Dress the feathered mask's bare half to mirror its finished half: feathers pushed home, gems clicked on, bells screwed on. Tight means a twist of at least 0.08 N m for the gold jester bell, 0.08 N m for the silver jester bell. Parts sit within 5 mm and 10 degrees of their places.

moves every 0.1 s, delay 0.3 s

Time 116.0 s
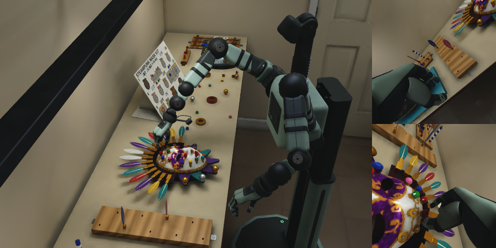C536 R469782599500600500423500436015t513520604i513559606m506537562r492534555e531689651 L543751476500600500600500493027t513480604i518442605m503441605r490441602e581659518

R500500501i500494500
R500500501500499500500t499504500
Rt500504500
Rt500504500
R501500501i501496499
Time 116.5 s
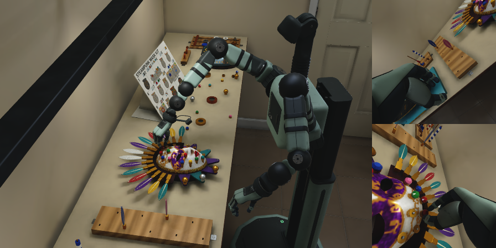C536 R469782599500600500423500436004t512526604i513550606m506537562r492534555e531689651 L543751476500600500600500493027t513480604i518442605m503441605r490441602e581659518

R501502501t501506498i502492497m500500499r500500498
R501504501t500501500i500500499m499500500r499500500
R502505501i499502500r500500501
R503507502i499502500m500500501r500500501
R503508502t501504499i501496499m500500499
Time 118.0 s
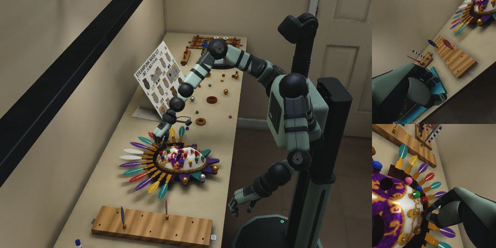C536 R469783598499600499423499436000t512532603i514545604m505537557r492534551e530691651 L543751476500600500600500493027t513480604i518442605m503441605r490441602e581660518

R502500502501500499500t501503499i501497499m500500501
R502497502t500496501i499504501m500500502r500500502
R502491502t500488501i499513501r500499504
R503484505500501500500t500484501i498517501m500500502r500499504
R507484514500505500500m500500502
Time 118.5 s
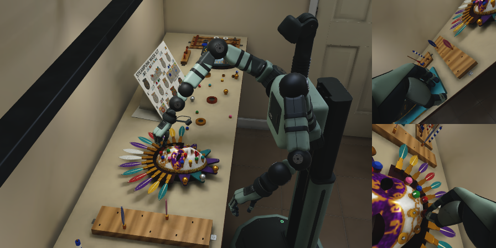C536 R469783599500600500423500436000t513533603i514544604m505537557r492535551e530690651 L543751476500600500600500493027t513480604i518442605m503441605r490441602e581659518

R514492528500510500500
R519501541500515500500m500500502r500500501
R522507550500518500500
R523510554500520500500
R524511554500520500500m500500501
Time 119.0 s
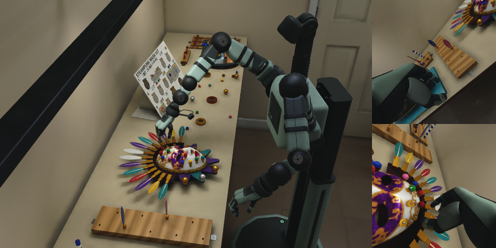C536 R473778607500600500417500444018t513518604i512561605m505537560r492534555e534685655 L543751476500600500600500493027t513480604i518442605m503441605r490441602e581659518

R525511554500520500500
R525510555501520500500
R525510555501520499500e514502528
R524510554500520499500
R523511551500519500500
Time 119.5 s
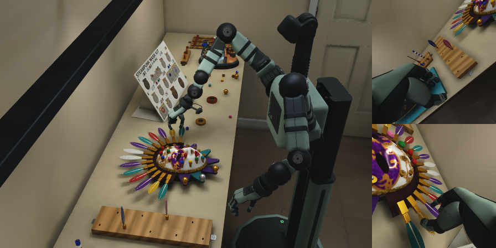C536 R484784635500600500403500478019t513517604i512562605m505537562r492534556e542681670 L543751476500600500600500493027t513480604i518442605m503441605r490441602e581659518

R520512544501517500500
R516514534501513500500
R511520522500508500500
R506523511500504500500
R502521505
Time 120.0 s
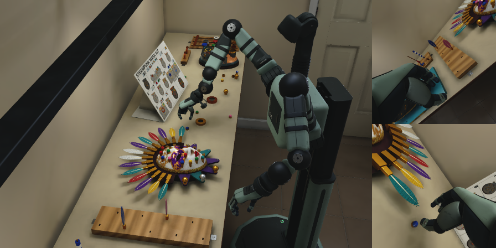C536 R495790662501600501401501511019t513517604i512562605m505537562r492534556e549682684 L543751476500600500600500493027t513480604i518442605m503441605r490441602e581659518

R500515501
hold
R501500499
hold
hold
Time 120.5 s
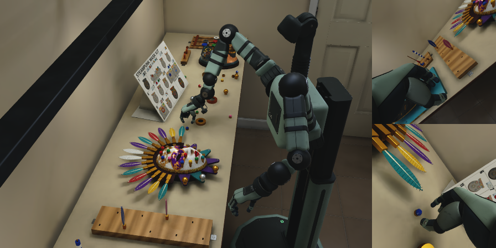C536 R497800666501600501401501517019t513517604i512562605m505537562r492534556e546689687 L543751476500600500600500493027t513480604i518442605m503441605r490441602e581659518

R501500500
R501501500i500499500
R499508499t500504500i500495500
R498516497499500501500
R498518497i500495500
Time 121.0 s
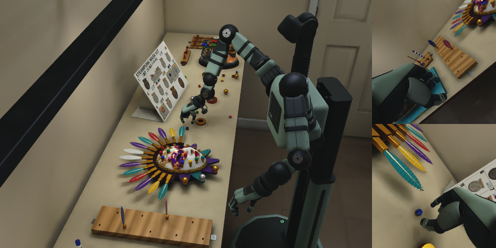C536 R497800666501600501401500517019t513517604i512562605m505537562r492534556e546690687 L543751476500600500600500493027t513480604i518442605m503441605r490441602e581659518

R499516499t500503500i500495500
R500510500t500503500i500495500
R501503500i501495500
Rt500503500i501495500
Rt500503500i501495500
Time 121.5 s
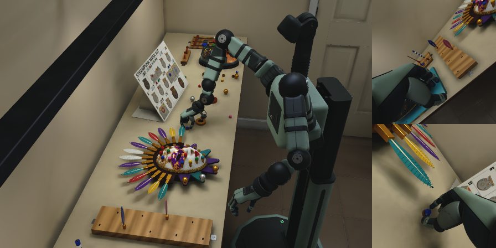C536 R496807665500600500401500517012t513521604i513556605m505537562r492534556e541696687 L543751476500600500600500493027t513480604i518442605m503441605r490441602e581659518

Rt500503500i500495500
Rt499500500i500498499
Rt500504499i500495498m500500499r500500499
Rt500507498i501494497m500500497r500500497
R501498500t501508498i501494498
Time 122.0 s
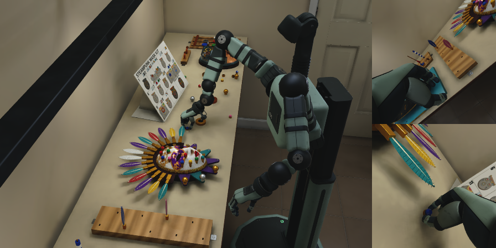C536 R496808665500600500401500517007t513524604i513550606m505537562r492534556e541696687 L543751476500600500600500493027t513480604i518442605m503441605r490441602e581659518

R501496500m500500497
R501489500m500500497r500500498
R501481500r500500498
R501470500m500500497r500500498
R501462498e520474501
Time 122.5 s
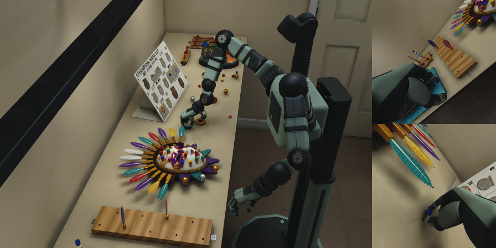C536 R496807665500600500401500517006t513525604i513549605m505537559r492534553e541696687 L543751476500600500600500493027t513480604i518442605m503441605r490441602e581659518

R497459488500497500500m500500498r500501498e517473494
R492461476500493500500
R486472463500489499500
R481485452500486499500
R479493447500485500500m500500499r500501499
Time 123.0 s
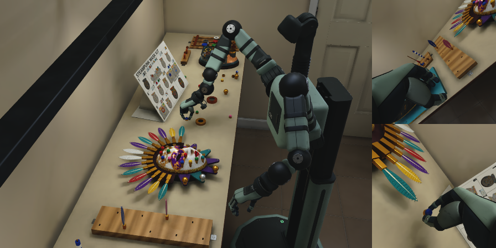C536 R495789662500600500401500513006t513525604i513549605m505537556r492534550e549684686 L543751476500600500600500493027t513480604i518442605m503441605r490441602e581659518

R480493446500484501500
R481492447500484500500
R481492448500484500500
R481493448500485500500
R481493450499485501500
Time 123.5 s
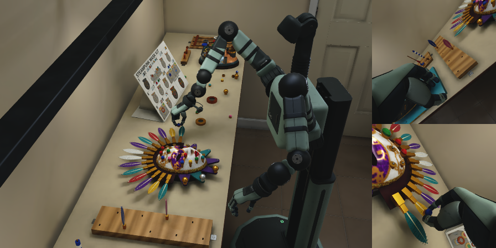C536 R485782636500600500401500487006t513525604i513549605m505537555r492536549e543679671 L543751476500600500600500493027t513480604i518442605m503441605r490441602e581659518

R483495456499487501500
R486499464500489500500
R492506478500493500500
R497511490
R500508498
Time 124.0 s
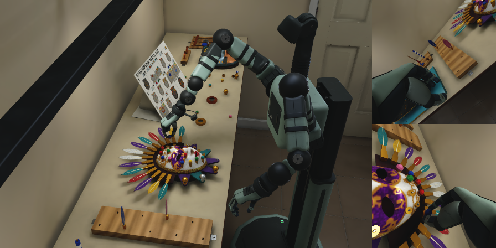C536 R475779609500600500408500462006t513525604i513549605m505537554r492536548e536681656 L543751476500600500600500493027t513480604i518442605m503441605r490441602e581659518

R501503501
hold
hold
hold
R500501502
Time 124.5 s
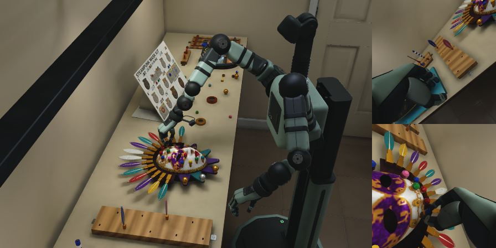C536 R474783605500600500409500458006t513525604i513549605m505537554r492536548e533685651 L543751476500600500600500493027t513480604i518442605m503441605r490441602e581659518

R499502502
R499503502
R500504502
R501504501
R501504501
R501504501
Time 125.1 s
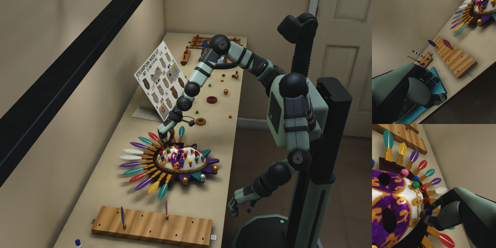C536 R473784605500600500409500458006t513525604i513549605m505537554r492536548e533686651 L543751476500600500600500493027t513480604i518442605m503441605r490441602e581659518

R501504501
R502502501500499500500
hold
hold
hold
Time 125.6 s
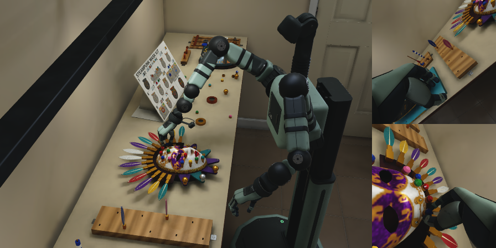C536 R473786605500600500409500458006t513525604i513549605m505537554r492536548e532688651 L543751476500600500600500493027t513480604i518442605m503441605r490441602e581659518

R501500501500501500500t501504499i501497499
R501500501500502500500t500501500i500499500
R501500501500502500500t500499500i500501500
hold
Rt500499500i500501500
R502499501t500498500i500501500
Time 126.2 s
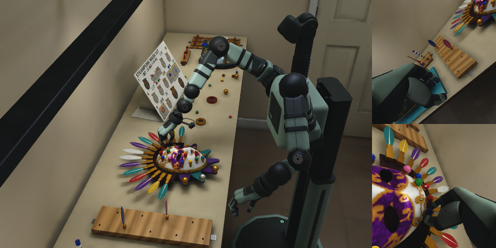C536 R473787605500600500409501459007t513524604i513550605m505537554r492536548e532688650 L543751476500600500600500493027t513480604i518442605m503441605r490441602e581659518

R502495501t500495500i499505500e500500504
R502491501t500494500i499509500m500500504r500499503
R502490501500499501500t500496500r500499504
R502491501500498501500t500499500i500505500r500498505
R501494501i500501500m500500502r500499504
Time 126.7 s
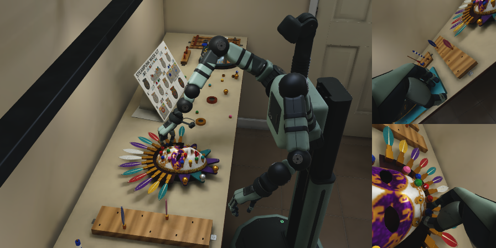C536 R473786605501600500409501459012t513521604i513554605m505537554r492536548e532687651 L543751476500600500600500493027t513480604i518442605m503441605r490441602e581659518

Rm500500502
R501499501m500500504r500500502
Rm500500502
Rm500500502
Rm500500501
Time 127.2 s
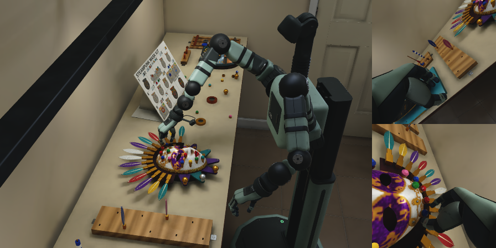C536 R474783605500600500409500458017t513519604i513560605m505537559r492534554e533685652 L543751476500600500600500493027t513480604i518442605m503441605r490441602e581659518

Rt500503500i500497500
R501500501499501500500t500504500i500495500
R500500501499502500500i500495500
Rt500503500i500495500
R501500500500499500500t500503500i500495500
R502500500500498500500t500503500i500495500
Rt500503500i501495500
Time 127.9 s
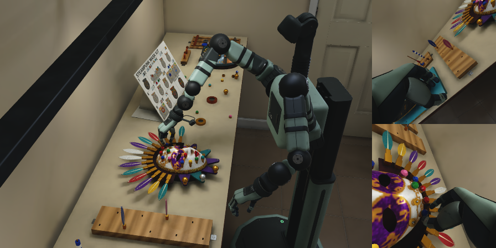C536 R474783605500600500409500459011t513522604i513555605m505537562r492534555e533685652 L543751476500600500600500493027t513480604i518442605m503441605r490441602e581659518

R501500501t500503500i501496500
Rt500503500
R501502501t500504500
R501503501t500504500
R502505501t500502500i500499500
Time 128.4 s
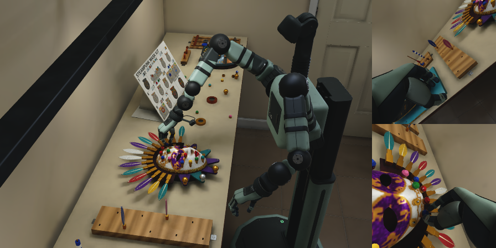C536 R474783605500600500409500458004t513526604i514549606m505537562r492534555e533686652 L543751476500600500600500493027t513480604i518442605m503441605r490441602e581659518

R502505501t500502499i500495498
R503506502t500504498i501492497m500500498r500500498
R503508502m500500497
R504510503t501505499i501494498r500500497
R504512503m500500497
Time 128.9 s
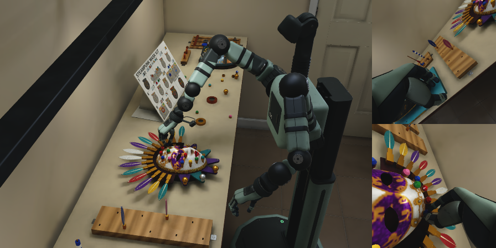C536 R474784605499600499409499458000t513529604i513547605m505537562r492534555e532686652 L543751476500600500600500493027t513480604i518442605m503441605r490441602e581659518

R505514504r500501498
R500500501500500500500i501493498m500500499
R501500502500500499500
hold
R502501502
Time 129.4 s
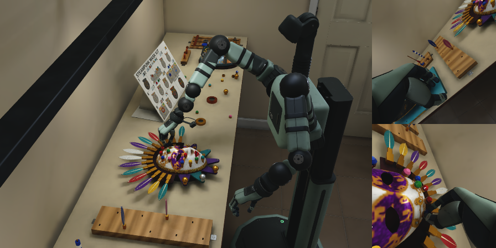C536 R474785605498600499409498458000t512530604i513548605m506537558r492534552e532687652 L544751476500600500600500493027t513480604i518442605m503441605r490441602e581659518

hold
hold
R502498502501500499500i501495498
R503493502t500502499i500498499
R504486504t500499500i500499500
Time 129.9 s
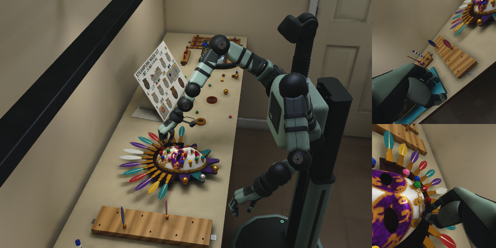C536 R474784605499600499409498458000t513529604i514547605m506537558r492535551e532687652 L543751476500600500600500493027t513480604i518442605m503441605r490441602e581659518

R507482508500499500500i500503501
R515487520500497500500t500493501i499508501m500500502r500499502
R523497531500496500500t500490501i499511501m500499503r500499503
R529504541500495500500t500488500i499513500r500499503
R533507546500494500500i499510500m500500502r500500502
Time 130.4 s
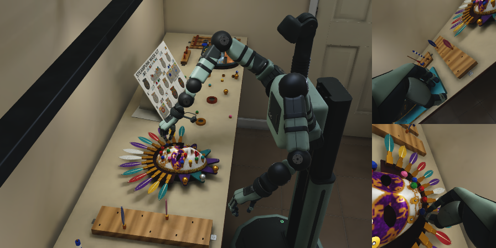C536 R476779607500600500410500457000t513530604i514546605m506537558r492535551e535683654 L543751476500600500600500493027t513480604i518442605m503441605r490441602e581659518

R535508548500494499500t500495500m500500502
R536508548500494499500r500500501
R536508548500493500500i500501500
R536508548501493500500e535511548
R536508548501494500500e539512544
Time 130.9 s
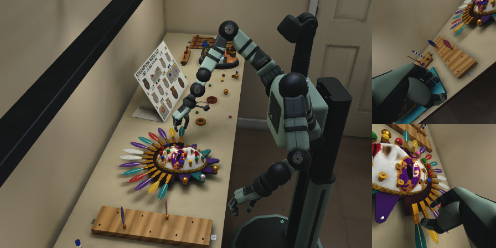C536 R491782630500600500415500448018t513517604i513561605m506536562r492534555e544680674 L543751476500600500600500493027t513480604i518442605m503441605r490441602e581659518

R536509548500494499500
R537509546500493499500e535501521
R538509544501493499500e522487502
R540508543501494500500e509480489
R544508541501494500500e499483485
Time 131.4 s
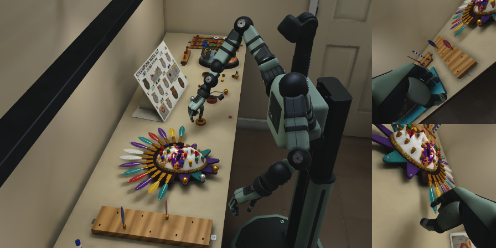C536 R509786656500600499422500438019t513517604i513561605m506536562r492534555e564685699 L543751476500600500600500493027t513480604i518442605m503441605r490441602e581659518

R547508538501494500500e491488485
R549508535501494499500e484496488
R550508532501494499500e482504494
R549508528501494500500e484511501
R544508524500495500500e493514508
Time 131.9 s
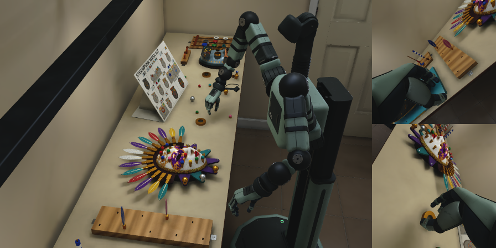C536 R531791677500600500429500429019t513517604i513561605m506536562r492534555e569678696 L543751476500600500600500493027t513480604i518442605m503441605r490441602e581659518

R536509519500496500500
R522512511
R511514505
R504510502500500499500
hold
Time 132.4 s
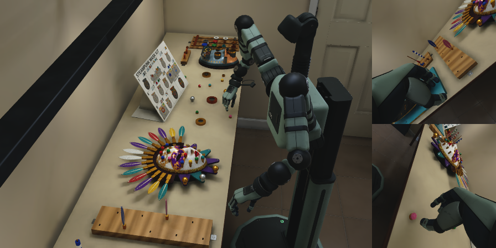C536 R553795691500600501436501423019t513517604i513561605m506536562r492534555e564683697 L543751476500600500600500493027t513480604i518442605m503441605r490441602e581659518

hold
hold
R501499499
hold
R500499498
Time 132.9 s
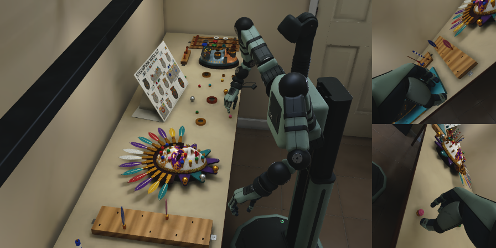C536 R554799692501600501436501423019t513517604i513561605m506536562r492534555e564687700 L543751476500600499600500493027t513480604i518442605m503441605r490441602e581659518

hold
hold
hold
R500509497500500501500t500504500i500497500
R498519496t500505500i500495500
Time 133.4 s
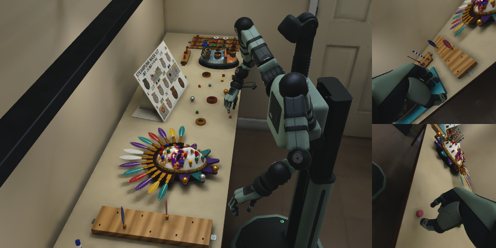C536 R554798691501600501436501423019t513517604i513561605m506536562r492534555e564686700 L543751476500600499600500493027t513480604i518442605m503441605r490441602e581659518

R498521497500500501500t500505500
R499517499t500504500i500495500
R501510500t500504500i500495500
Rt499504500i500495500
R501499499i500495500
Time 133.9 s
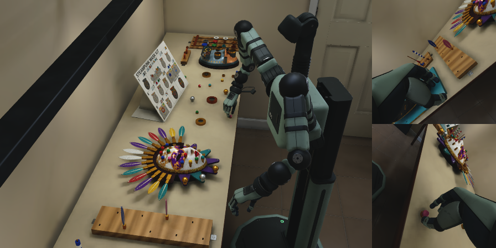C536 R553806690500600500436500423012t513522604i513557605m506536562r492534555e564692704 L543751476500600499600500493027t513480604i518442605m503441605r490441602e581659518

Rt500504500i501495500
Rt500501500i500497500
Rt501504499i501496499m500500499
Rt501507498i501493498m500500497r500500497
hold
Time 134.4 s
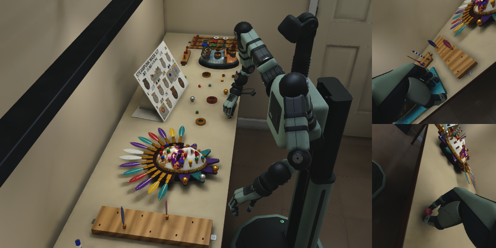C536 R553807690500600501436500423006t512525605i513551606m506536562r492534555e564694705 L543751476500600500600500493027t513480604i518442605m503441605r490441602e581659518

R501498500t501509498i501492498m500500497
R501495500m500500497r500500498
R499488498r500500498
R495482494500501500500i501492497m500500497r500500498
R483481485499503500500
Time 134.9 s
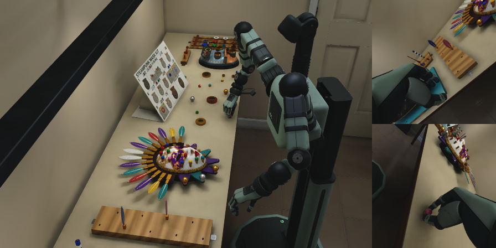C536 R553807690500600501436500423005t513526604i513551606m506536559r492534552e564694705 L543751476500600499600500493027t513480604i518442605m503441605r490441602e581659518

R471483477499504500500m500500498r500501498
R461484470500505501500
R457485465500506501500
R455485462500507500500m500501499r500501499
R456485461500507500500
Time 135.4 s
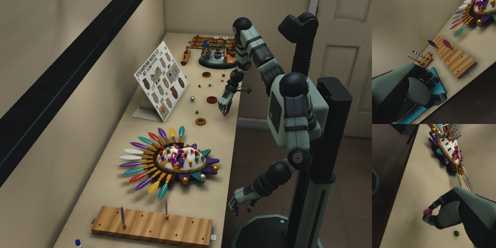C536 R544799683500600500433500426004t513526605i513550605m506536556r492534550e562686699 L543751476500600499600500493027t513480604i518442605m503441605r490441602e581659518

R458485459500507500500
R461485457499507501500
R464484454499507501500
R468484451499507500500
R473484448500507500500
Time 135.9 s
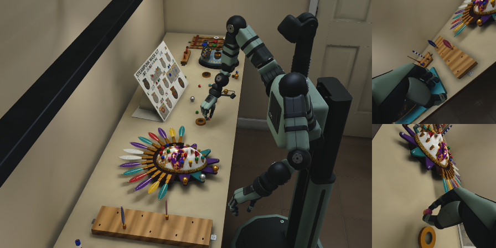C536 R521791662500600501424501435005t513526605i513551605m506537555r492535548e553678684 L543751476500600499600500493027t513480604i518442605m503441605r490441602e581659518

R477484446500508501500
R481483444499508501500
R484483443499507500500
R486484443499507500500
R487485444499508500500
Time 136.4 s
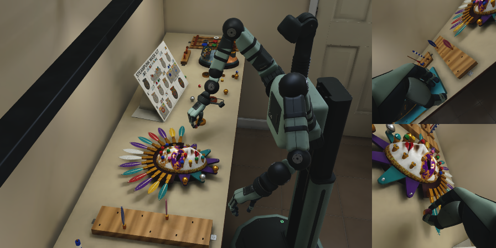C536 R506783634500600501416500445005t513526605i513551605m506537555r492535548e547670658 L543751476500600499600500493027t513480604i518442605m503441605r490441602e581659518

R487485444499508500500e513497459
R487485444499508500500e507500479
R486484444499508500500e500503489
R487484445499507500500e494507490
R487484445500507501500e491511488
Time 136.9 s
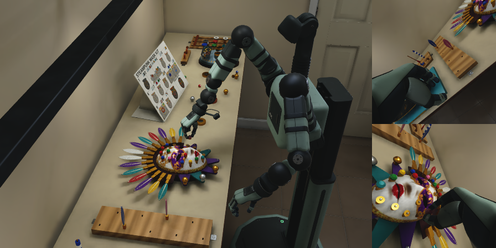C536 R499775603500600501410500457005t513526605i513551605m506537555r492535548e553666628 L543751475500600500600500493027t513480604i518442605m503441605r490441602e581659518

R487485446500507501500e489515484
R489487452500507500500e488518483
R491492461500505500500e487518485
R494502476500503500500e488517488
R497510490e489515493
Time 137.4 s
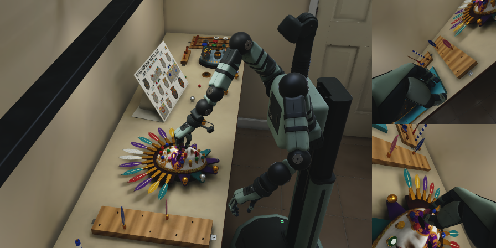C536 R492767573499600500405500469005t513526605i513551605m506537555r492535548e551671622 L543751476500600500600500493027t513480604i518442605m503441605r490441602e581659518

R500509498e493510497
hold
hold
hold
hold
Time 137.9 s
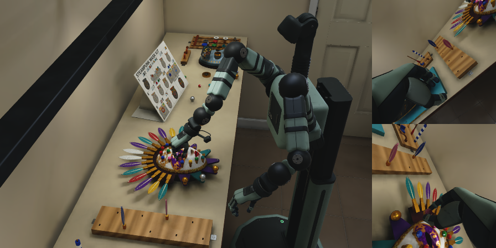C536 R489769564500600501404500473005t513526605i513551605m506537555r492535548e546678617 L543751476500600500600500493027t513480604i518442605m503441605r490441602e581659518

hold
R501499503
R501499504
hold
hold
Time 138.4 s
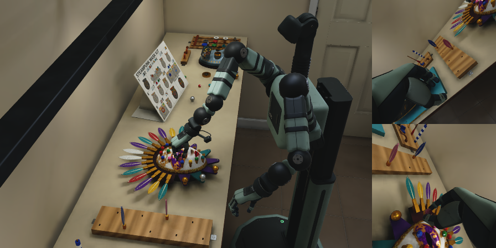C536 R489769564500600501404500473005t513526605i513551605m506537555r492535548e546678616 L543751476500600500600500493027t513480604i518442605m503441605r490441602e581659518

hold
Re496503502
Re491506506
Re488508509
hold
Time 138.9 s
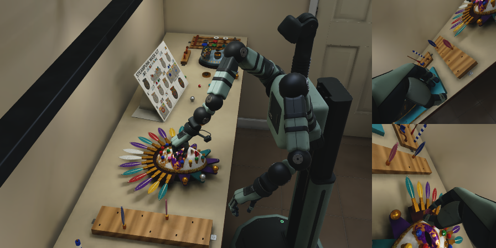C536 R489769565500600501404500473005t513526605i513551605m506537555r492535548e546678617 L543751476500600500600500493027t513480604i518442605m503441605r490441602e581659518

R501500502500501500500
hold
hold
R501499501
hold
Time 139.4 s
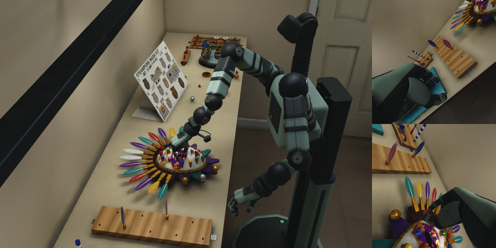C536 R489769565500600500403500474005t513526605i513551605m506537555r492535548e543680620 L543751476500600500600500493027t513480604i518442605m503441605r490441602e581659518

B500495500
B501484500
B502469500
B503455500
B504445500
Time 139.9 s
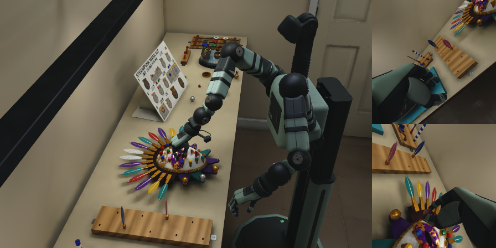C536 R489769565500600501403500474005t513526605i513551605m506537555r492535548e543680620 L543751476500600500600500493027t513480604i518442605m503441605r490441602e581659519

B504441499
B504444499
B503451500
B502462501
B501477500
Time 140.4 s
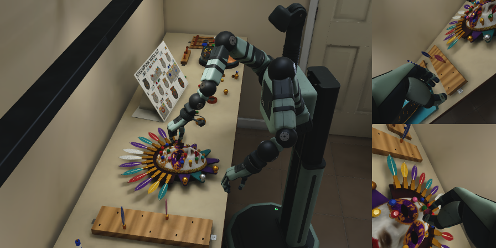C536 R484769593500600500403500474005t513526605i513551605m506537555r492535548e538679645 L538750505500600499600500493027t513480604i518442605m503441605r490441602e576659543

hold
hold
hold
hold
hold
